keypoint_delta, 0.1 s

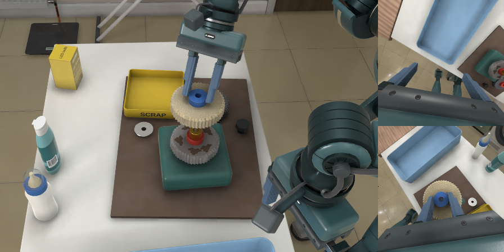R 44 574 564, -19 85 -49, -93 0 36, 35. L 169 551 277, 0 100 0, -42 0 91, 110. Base. Camera 804, 3 76 64, 100 -5 0

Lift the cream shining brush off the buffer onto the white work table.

R482483507489498500499498500 L500499500 B500500500
